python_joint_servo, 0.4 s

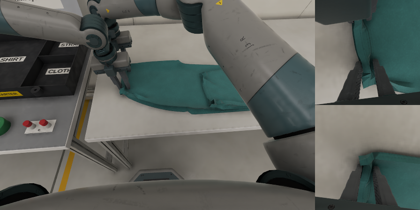R joints 100 -12 -114 56 -66 82 62, 641 127 16, -7 -12 -99, 1 -99 12, 25. L joints 105 36 -113 120 90 -64 83, 533 125 16, 8 -12 -99, 1 -99 12, 26. Torso joints 582. Base. Head -3 57. Camera 124 -2 494, 54 -3 -84, -5 -100 0
right.servo_j([1.740, -0.211, -1.997, 0.973, -1.153, 1.435, 1.084])
right.gripper.move(0.025)
left.servo_j([1.831, 0.622, -1.978, 2.089, 1.563, -1.120, 1.452])
left.gripper.move(0.026)
torso.move(0.582)
base.move(0.000, 0.000, 0.000)
head.move(-0.049, 0.999)

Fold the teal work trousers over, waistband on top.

right.servo_j([1.739, -0.213, -2.006, 0.969, -1.155, 1.450, 1.082])
right.gripper.move(0.014)
left.servo_j([1.820, 0.625, -1.971, 2.088, 1.561, -1.104, 1.451])
left.gripper.move(0.015)
head.move(-0.052, 0.999)
